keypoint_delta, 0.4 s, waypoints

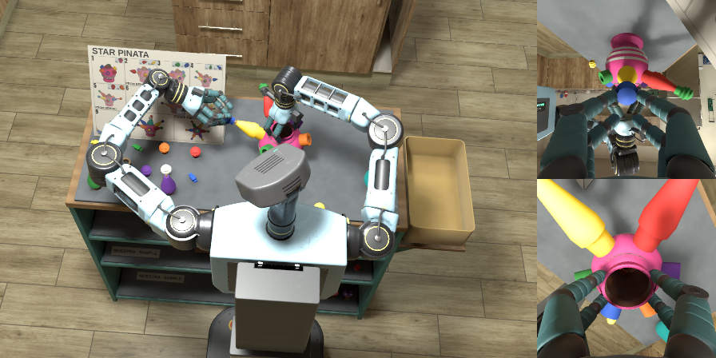R 103 1535 1121, 0 100 1, 69 0 72, 53, tips 19 -33 130, 19 36 131, -19 36 131, -19 -33 130. L -68 1496 1147, 89 43 -13, 15 0 99, 22, tips 19 20 132, 19 -19 131, -19 -17 131, -19 16 130. Base. Camera 2566, 3 85 52, 100 -4 0

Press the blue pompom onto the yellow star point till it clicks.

R499505499510500508490501488t499510499i502479496m502478496r502517496 L502501500499501495500500504t500497499i500502499m500501500r500500500 B500500500
